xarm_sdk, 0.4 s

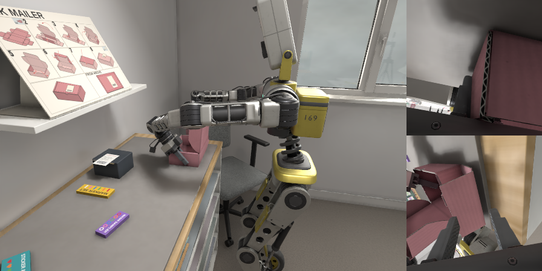R 453 -230 93, -21 77 -60, 1 -61 -79, 46. L 418 101 36, -65 0 -76, 1 -100 0, 9. Base. Camera 136 1031 543, 20 -91 -37, -98 -22 1
right.set_servo_cartesian([452.8, -230.3, 92.5, -127.4, 7.2, 10.0])
right.set_gripper_position(355)
left.set_servo_cartesian([417.7, 101.3, 36.4, -179.9, 40.5, 0.6])
left.set_gripper_position(71)
base.move(0.0, 0.0, 0.0)

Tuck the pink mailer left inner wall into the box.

right.set_servo_cartesian([456.1, -228.1, 81.8, -126.6, 7.2, 10.4])
left.set_servo_cartesian([418.2, 101.8, 27.2, -180.1, 42.4, 0.1])
left.set_gripper_position(38)
base.move(0.1, 0.0, 0.0)
